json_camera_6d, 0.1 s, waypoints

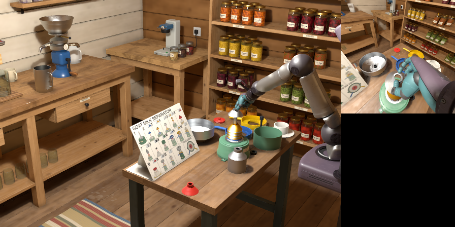R 354 -22 2369, -49 76 43, 20 -38 90, 14, tips 18 26 107, 18 65 109, 7 45 63, -10 43 56, -22 41 51. Base. Camera 1178, 0 -92 -39
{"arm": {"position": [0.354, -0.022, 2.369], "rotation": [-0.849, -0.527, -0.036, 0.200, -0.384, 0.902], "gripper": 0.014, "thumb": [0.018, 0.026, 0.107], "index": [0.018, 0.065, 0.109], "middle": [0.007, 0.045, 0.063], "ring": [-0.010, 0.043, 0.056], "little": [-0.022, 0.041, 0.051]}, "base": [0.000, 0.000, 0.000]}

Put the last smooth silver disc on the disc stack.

{"arm": {"position": [0.355, -0.012, 2.374], "rotation": [-0.849, -0.527, -0.035, 0.201, -0.383, 0.902], "gripper": 0.000, "thumb": [0.017, 0.036, 0.102], "index": [0.020, 0.053, 0.103], "middle": [0.007, 0.045, 0.062], "ring": [-0.010, 0.043, 0.056], "little": [-0.021, 0.041, 0.051]}, "base": [0.000, 0.000, 0.000]}
